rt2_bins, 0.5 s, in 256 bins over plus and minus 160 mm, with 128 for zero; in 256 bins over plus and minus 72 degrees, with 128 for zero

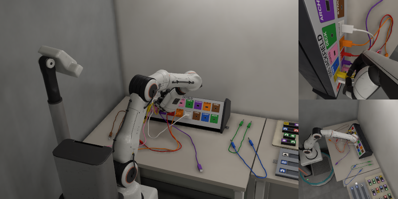R 699 72 141, 48 85 -23, -50 6 -86, 0, tips 24 55 152, 27 75 156, 9 61 97, -14 57 87, -30 57 78. Base. Camera -967 -630 1178, 79 36 -50, 38 -92 -7

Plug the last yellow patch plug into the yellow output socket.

0 129 128 127 128 128 128 254 128 127 129 128 128 129 128 129 123 128 129 124 127 129 124 128 128 128
